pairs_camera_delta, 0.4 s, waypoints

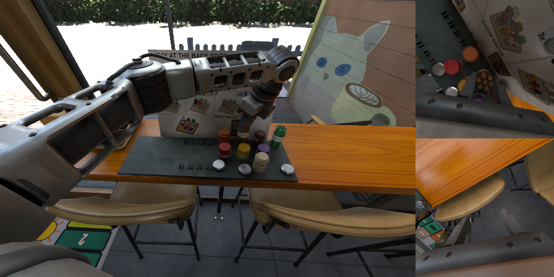R 510 57 271, 0 73 68, 96 20 -22, 70. L 124 -43 503, -18 58 80, 74 -46 50, 36. Base. Head 17 43. Camera 411, 0 -73 -68

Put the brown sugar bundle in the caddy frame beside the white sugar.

R: position x=-1 y=+0 z=+1 | L: position x=-50 y=-37 z=-34 rotation rx=+0.1 ry=+0.3 rz=+0.4 grip=-36 | base forward=+0 left=+0 turn_left=+0.0 | head pan=-0.1 tilt=+0.0
